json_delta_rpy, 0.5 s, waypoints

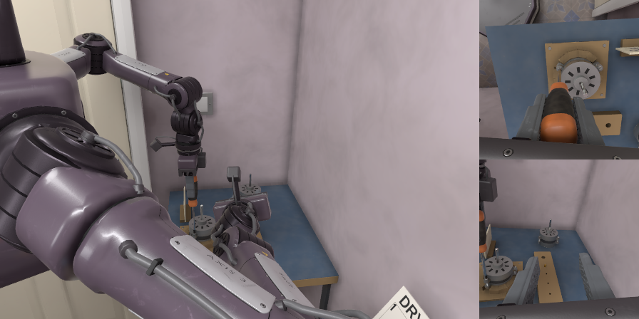R 464 -19 295, 66 71 -27, 75 -60 26, 44. L 436 206 216, 1 -1 -100, 58 81 0, 29. Base. Camera 48 -554 707, 54 73 -42, 81 -59 1

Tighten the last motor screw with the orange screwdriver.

{"right": {"position": {"x": -0.1, "y": 0.2, "z": 0.1}}, "left": {"position": {"x": 1.0, "y": 0.6, "z": -3.6}, "rotation": {"roll": 0.0, "pitch": 0.1, "yaw": -50.5}, "grip": 0.01}, "base": {"forward": 0.1, "left": 0.0, "turn_left": 0.0}}
